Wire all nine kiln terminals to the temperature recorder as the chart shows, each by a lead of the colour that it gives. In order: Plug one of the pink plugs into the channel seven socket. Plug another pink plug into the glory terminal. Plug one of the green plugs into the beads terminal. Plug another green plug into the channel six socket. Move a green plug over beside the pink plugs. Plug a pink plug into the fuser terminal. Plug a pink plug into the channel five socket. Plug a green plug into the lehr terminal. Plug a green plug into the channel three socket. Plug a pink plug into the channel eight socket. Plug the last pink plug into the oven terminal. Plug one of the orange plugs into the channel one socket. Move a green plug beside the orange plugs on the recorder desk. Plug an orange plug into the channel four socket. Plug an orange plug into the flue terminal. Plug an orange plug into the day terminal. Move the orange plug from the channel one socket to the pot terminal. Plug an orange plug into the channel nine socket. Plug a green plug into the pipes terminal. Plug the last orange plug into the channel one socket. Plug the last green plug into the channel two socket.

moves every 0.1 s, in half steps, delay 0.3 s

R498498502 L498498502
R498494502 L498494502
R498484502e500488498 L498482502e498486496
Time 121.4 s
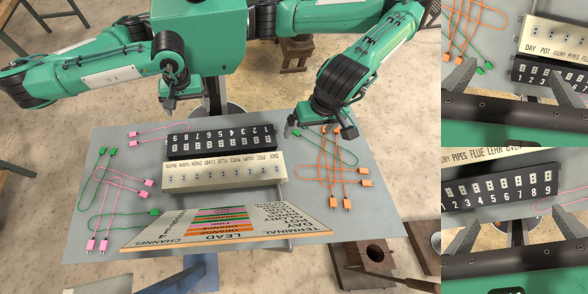C564 R467634348499600500400499490110e375591343 L556636324500600501400500491110e618592391

R498470502e500472498 L498468502e498470496
R498456504e500460500 L498456504e498458498
R498448504e502458500 L498448504e496456498
R500448502e502458500 L498448502e496458496
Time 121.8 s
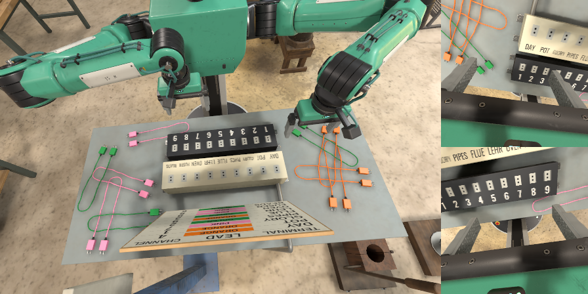C564 R467632348499600500400499490110e375590343 L556634324500600501400500491110e618591391

R500456502e500462500 L498456502e498462496
R498462502e500466498 L500460502e498464496
R498462502e500464498 L500460502e498462496
R498460502e500462498 L498458502e498460496
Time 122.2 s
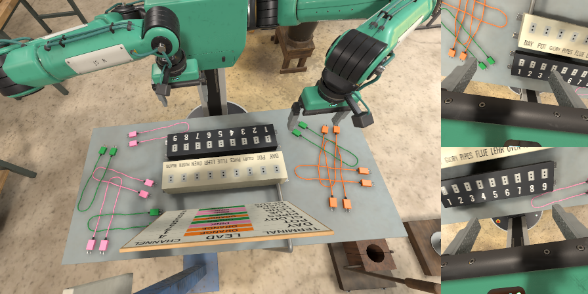C564 R468620348499600500400499490110e376580343 L555622324500600501400500491110e618581391

R498458504e500462500 L498458502e498458496
R498456504e500462500 L498458502e498458496
R498458502e500462498 L498458504e498460496
R498468502e500466498 L498466504e500462496
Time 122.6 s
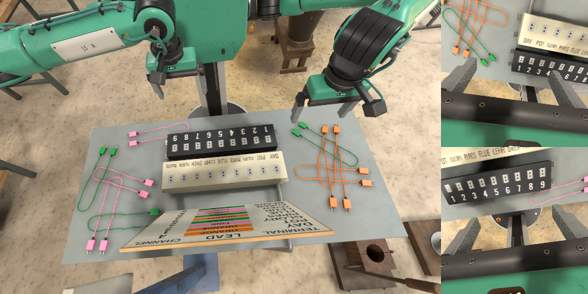C564 R467613348499600500400499490110e376571343 L556615324500600501400500491110e618573391

R498482502e500478498 L498480502e498474496
hold
hold
hold
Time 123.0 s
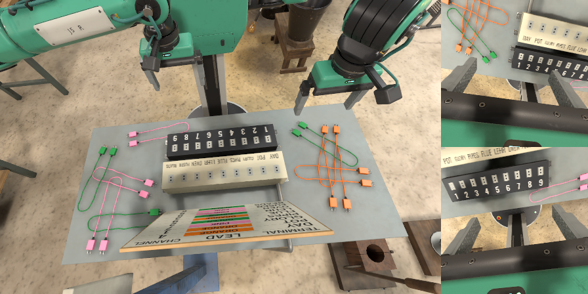C564 R467604348499600500400499490110e375562343 L555606324500600501400500491110e618563391

hold
hold
R498468504
R494436501502504500500
R478412496506512501500
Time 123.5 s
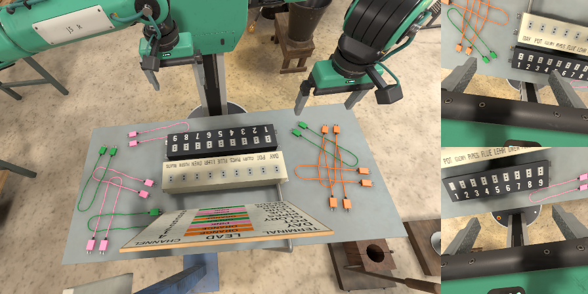C564 R467604348499600500400499490110e375561343 L555606324500600501400500491110e618562391

R457402488510522499500e471462530
R428420475512530499500e444460547
R405444465514534499460e427482550
R391468460516536497460e422514543
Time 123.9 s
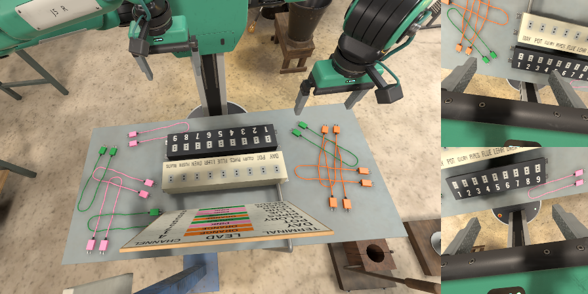C564 R466592347499600502400499495110e375556345 L556606324500600501400500491110e618562391

R390488456518538496460e422532539
R394510456519540494460
R399526461517542493471
R411546466517542493500
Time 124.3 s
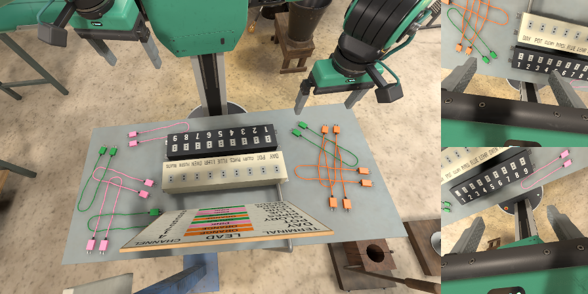C564 R447578339503599513402500520084e359553356 L555606324500600501400500491110e618562391

R422562469517542491500
R436578472517544489500
R446588477515544487500e450556542
R458594480513544485500e454550546
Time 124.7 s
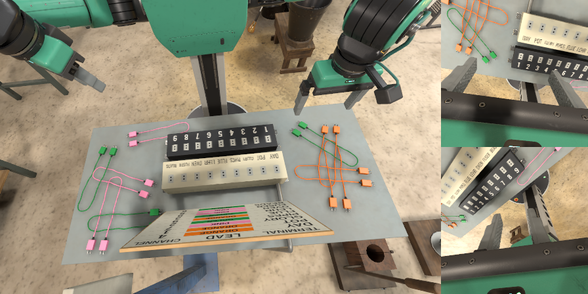C564 R427583331513596523411501547038e343564365 L555606324500600501400500491110e618562391

R467596483511544485500
R473600486509544485500
R479602486508544483500
R483604486508544483500
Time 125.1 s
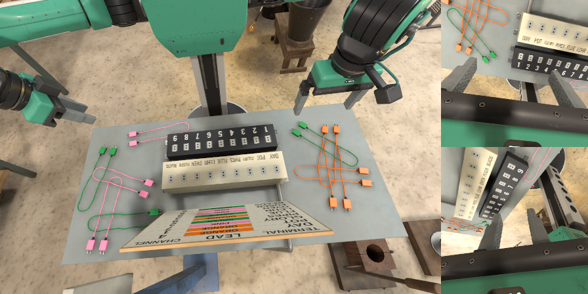C564 R412604324533590528435500576038e331576375 L555606324500600501400500491110e618562391

R487606487506544482500
R491608487504542480500
R493612487502542480500e483530537
R495612488500540482500e487522529
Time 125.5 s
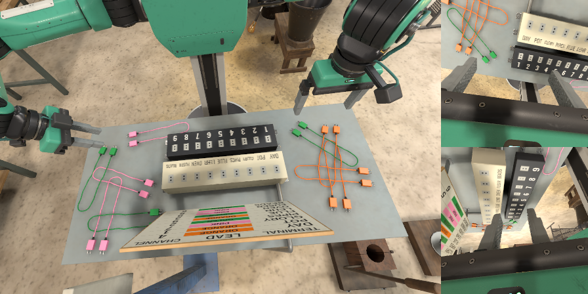C564 R407627320553582520465500594038e323588385 L555606324500600501400500491110e618562391

R499614486499540484500
R503616486497538484500
R507616487495534484500 L502498502
R511612487495530488500
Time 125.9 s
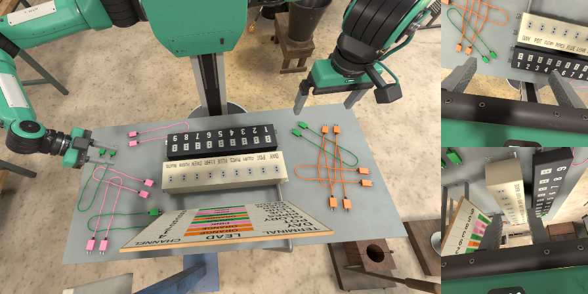C564 R406652317568573503496500600038e319594394 L555605324500600501400500491110e618562391

R515602487497524490500
R517582491499514494500
R517560493498506498500e517526469
R512530497
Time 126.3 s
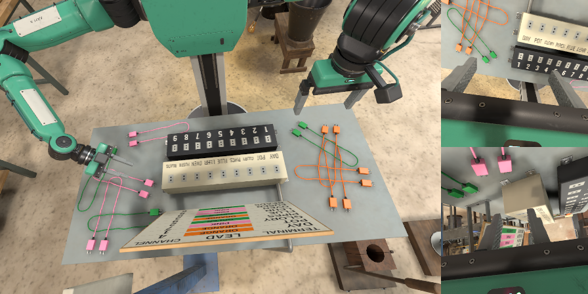C564 R406676314574565485520500598038e320602394 L555605324500600501400500491110e618562391

R506508501
hold
hold
hold
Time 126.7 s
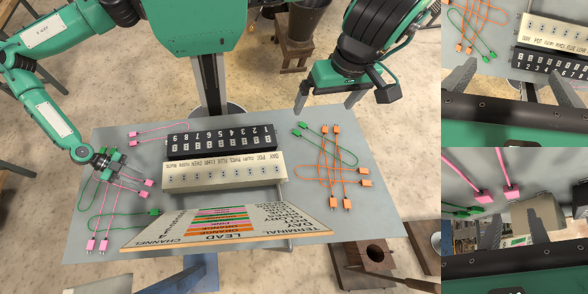C564 R410693312575562477530500596038e323608389 L555606323500600501400500491110e618562391

hold
R502496502
R502494502
hold
hold
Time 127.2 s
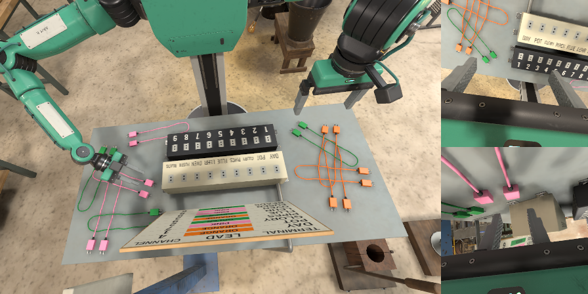C564 R410693312575562477529500596038e323608389 L555606324500600501400500491110e618562391

R502498502
hold
R500500504497502494500
R496502504494504481500e496532522
R494502503494504479500
R496500504
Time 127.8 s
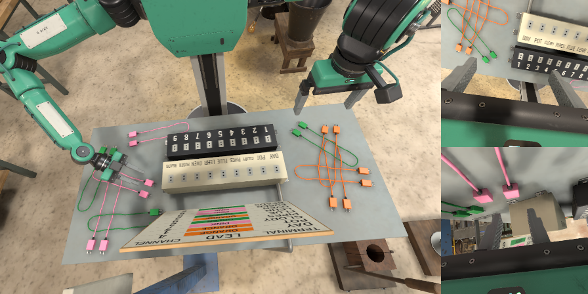C564 R410692312575562477529500596038e323608389 L555606324500600501400500491110e618562391

R500498502498500498500
hold
hold
R506504499498498498500
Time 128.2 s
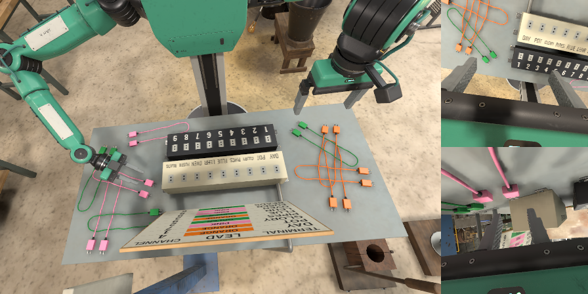C564 R409693312581552473532500595038e322613393 L555605324500600501400500491110e618562391

R514510497e509524493
R518518496500498498500e511534495
R518522496e513536493
R518528498e515538493
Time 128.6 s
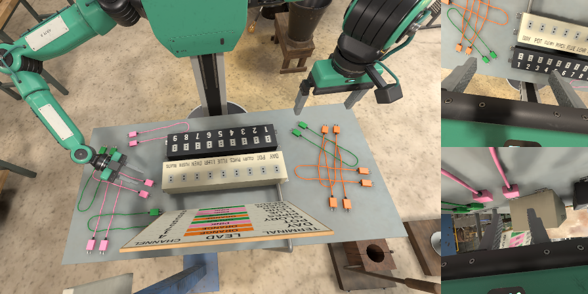C564 R410693312582551473531500595038e322614392 L555605324500600501400500491110e618562391

R518530498498500498500e515538493
R514526497e512530495
R510518499e510524495
R506510499e508518497
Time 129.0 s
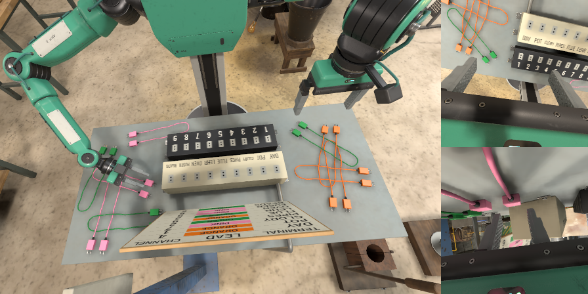C564 R414699311582550474530500595038e325621391 L555605324500600501400500491110e618562391

R504508500e506514499
Re504508498
hold
R502504500500500502462
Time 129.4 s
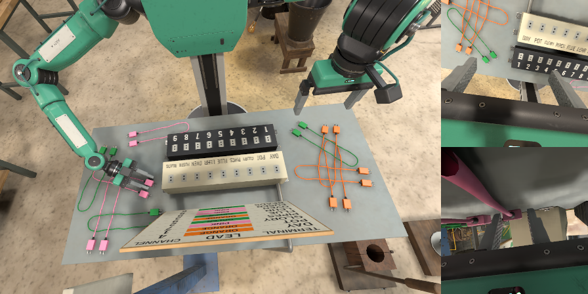C564 R416703310583549474530500595038e327627391 L555606324500600501400500491110e618562391

hold
hold
hold
hold
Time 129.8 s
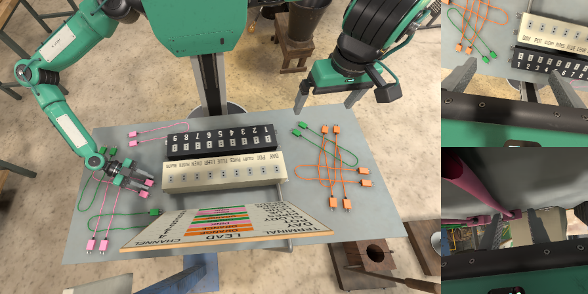C564 R416703310583549475529500596037e327627391 L555605324500600501400500491110e618562391

hold
R502476502500498502500e495496506
R504448502499492506500e491482505
R503434508501476512500e495464484
R505438514504460518500
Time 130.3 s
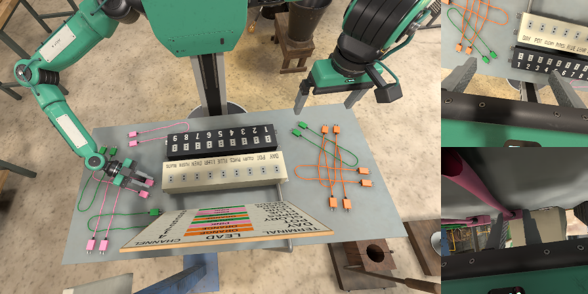C564 R416703310583550475529500596024e327627391 L555606324500600501400500491110e618562391

R503446516504452522500
R503454516502450522500
R504458518500450522500
R506460519498448522500
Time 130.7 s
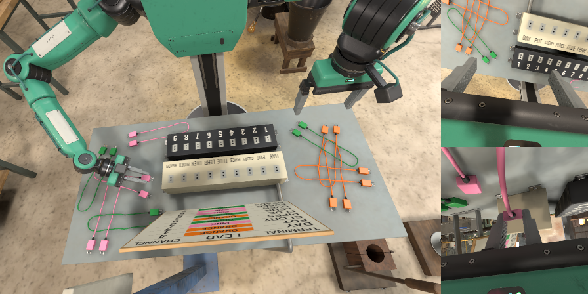C564 R417690312581559493508501600024e326620388 L555605324500600501400500491110e618562391

R508462519494448522500
R510466521492450521500
R512470521490450521500e528482452
R514474521488450521500e530484453
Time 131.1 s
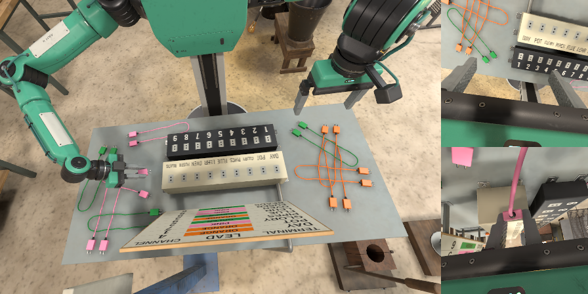C564 R418681315567572521469500595024e329617380 L555605324500600501400500491110e618562391

R516478522486450519500e530486457
R518482522486450517500
R520484520485450515500
R518488520483452514500
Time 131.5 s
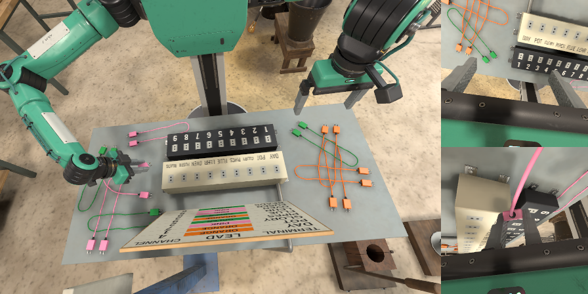C564 R420676319543583535436501577024e335613371 L555606324500600501400500491110e618562391

R520490520481452512500
R520490520479450508500
R520492518479450506500
R522494518479452506500e522490476
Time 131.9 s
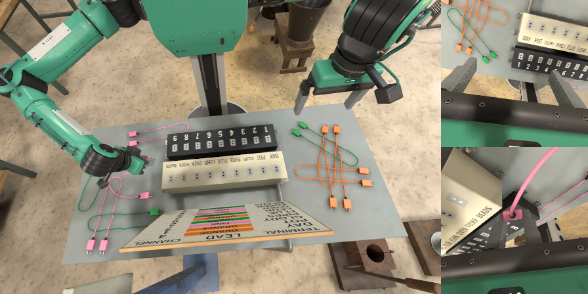C564 R424673324519591536412500547024e340611363 L555606324500600501400500491110e618562391

R525496516478452504500e518488480
R525494516478450502500
R525496516478452498500
R527498516478452496500
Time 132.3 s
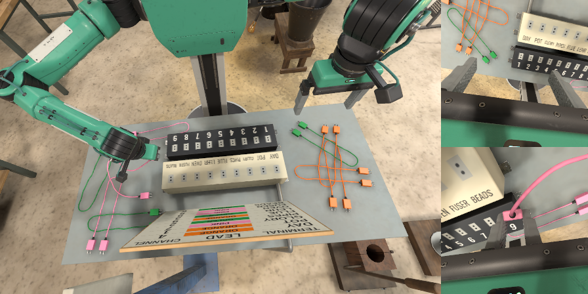C564 R429672327503597524401500511024e345609358 L555606324500600501400500491110e618562391

R527498516478452494500
R529496517479452492500
R531498517479450490500
R532500519481450490500e500502500
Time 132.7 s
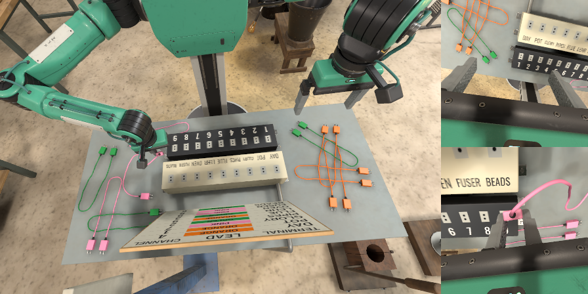C564 R435671330498600507404500473024e347608356 L555606324500600501400500491110e618562391

R534500519483452488500e496500502
R534498519483452484500e493504507
R534500523484452482500e487508513
R536502525486452483500e489510511
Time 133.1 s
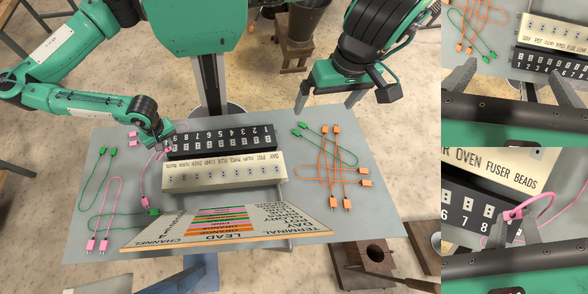C564 R442671334506599492421500438024e347608356 L555605324500600501400500491110e618562391

R540504526488450481500e493510509
R540506526490452479500
R540510528492452479500
R539516530494450477500
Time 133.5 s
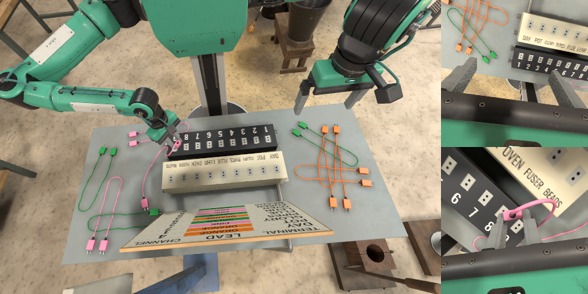C564 R450672339524596486450500413024e345610358 L555606324500600501400500491110e618562391

R536528529496452478500
R528542525498456480500
R518550518499468486500
R509550509501482492500
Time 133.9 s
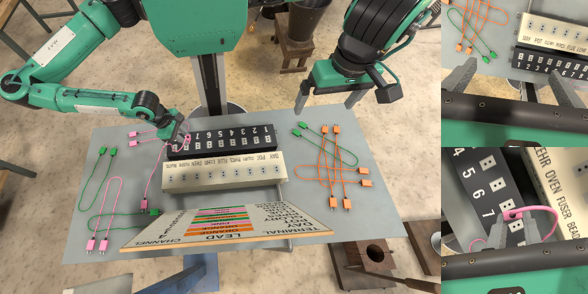C564 R459675345543590494486500401024e344613360 L555606324500600501400500491110e618562391

R502532504
R500510504
R500498502498500500500
hold
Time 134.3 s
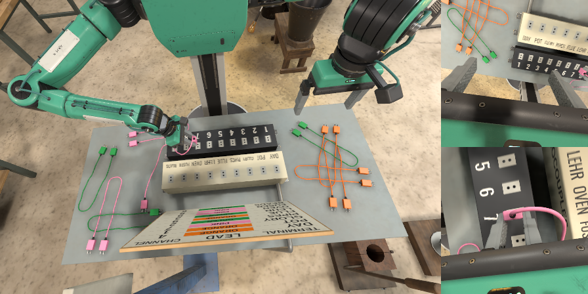C564 R463686348552585504507501400024e344619361 L555606324500600501400500491110e618562391

hold
R504498500500498502500
R506500501498496502500
R504504500498498502500
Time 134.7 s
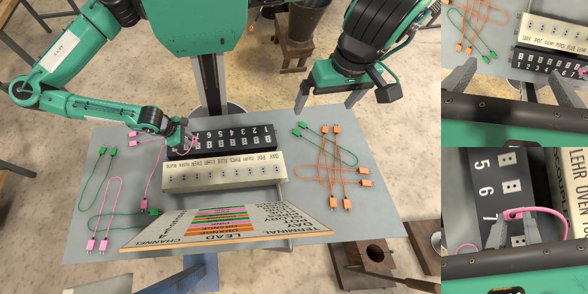C564 R463686348552585503507500400024e344620362 L555606324500600501400500491110e618562391

R502506502
R500506502
R500506502
R500508502
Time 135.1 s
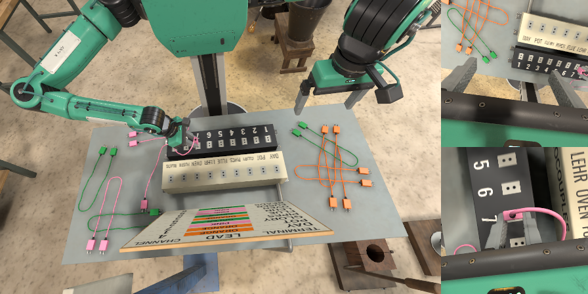C564 R464687347551586503508499400024e346620360 L555606324500600501400500491110e618562391

R500512502
R498516504
R500522502e504504496
R500526502
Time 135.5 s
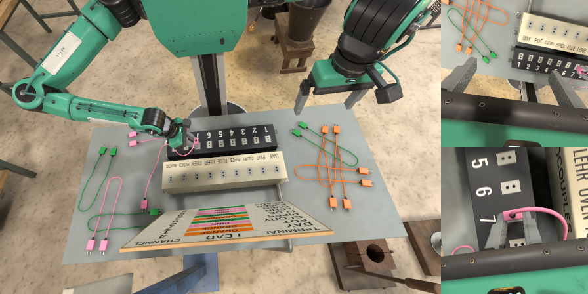C564 R464689347551586503508499400024e346621360 L555606324500600501400500491110e618562391

R500524502
R500522502
R500514502
R500506502
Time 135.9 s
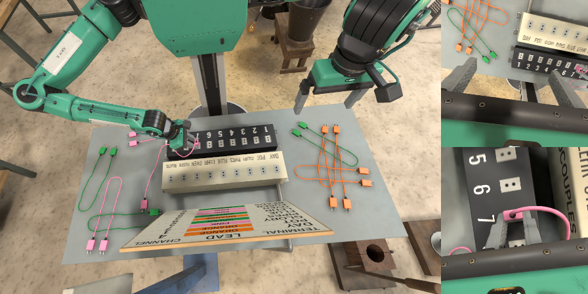C564 R464692348552586503508499400024e346622360 L555605324500600501400500491110e618562391

R500498502
R500496502
hold
hold
hold
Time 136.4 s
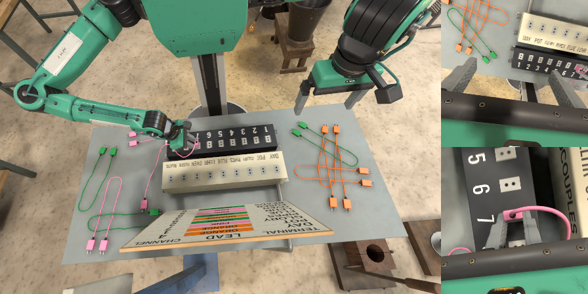C564 R464692348551586504508499400024e347622360 L555606324500600501400500491110e618562391

R500496502500500500514
hold
hold
hold
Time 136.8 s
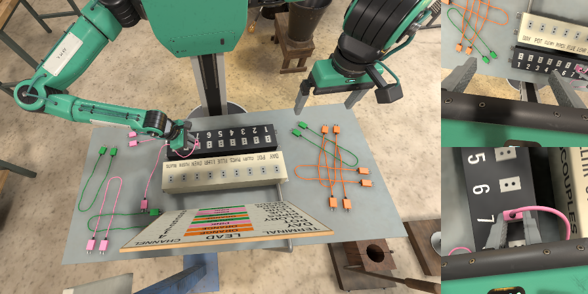C564 R464692348551586503508499400024e347622360 L555606324500600501400500491110e618562391

R496494502
R486474501500498500500
R474452498500494504500
R462434495497484516500
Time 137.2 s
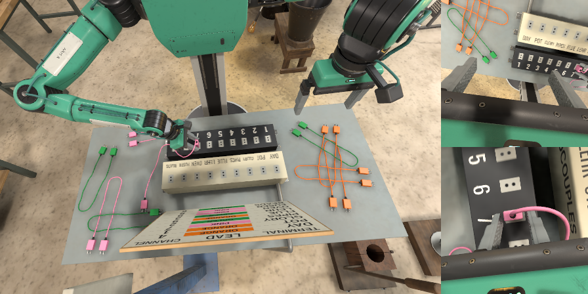C564 R464692348551586504508499400038e347622360 L555605324500600501400500491110e618562391

R454426494495472528500
R449432485493466535500
R448442475491462537500
R447458467487462537500
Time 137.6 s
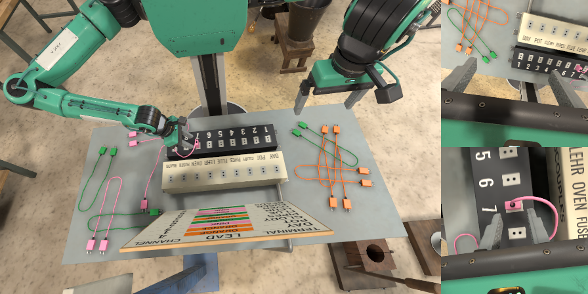C564 R459682347546589505515499401038e344615361 L555605324500600501400500491110e618562391

R445470461485464535500e518450478
R443480459483464535500
R444484455479462534500
R446490455477462532500
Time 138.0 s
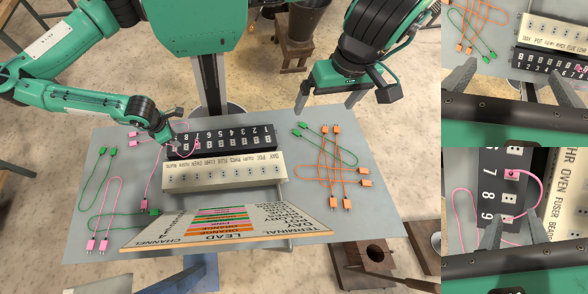C564 R447670341519598507541498409038e346602356 L555606324500600501400500491110e618562391

R446494455475464530500
R448496453473464528500
R450498453470462525500
R452500453468462523500
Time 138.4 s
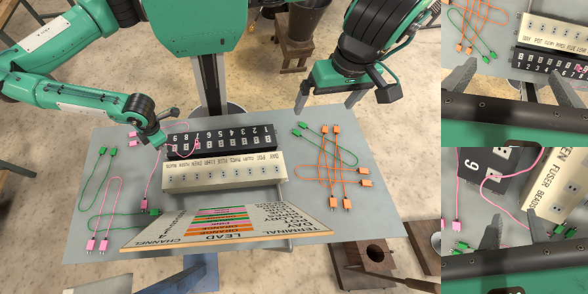C564 R435667331494600493566499425038e348594353 L555606324500600501400500491110e618562391

R452502453468464521500
R454506454466464517500e474498526
R456510452465464515500
R460520452463464513500
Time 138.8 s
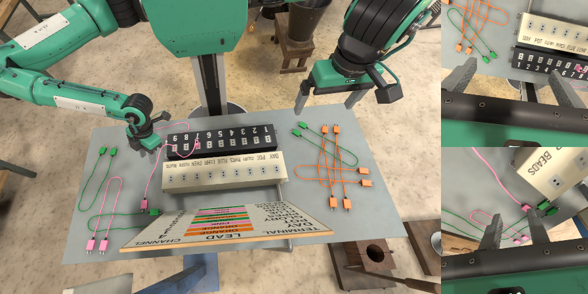C564 R424667320481593468585499447038e346592355 L555606324500600501400500491110e618562391

R466532455463464511500
R476542458463464509500
R486554459461462505500
R496562459464464503500
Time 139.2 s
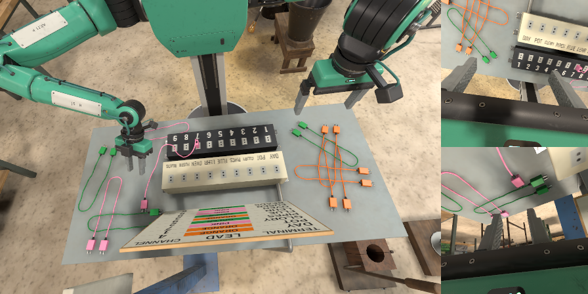C564 R415669309483578440596499472038e339593363 L555606324500600501400500491110e618562391

R499568462468468501500
R505564468478478498500e513540491
R504554476490490497500e520528482
R503530486e513516487
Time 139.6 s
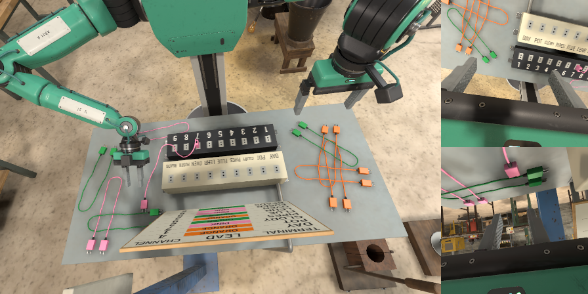C564 R411681299500557418600500500038e334602368 L555605324500600501400500491110e618562391

Re504508496
R500500504500500500500
hold
R500500500
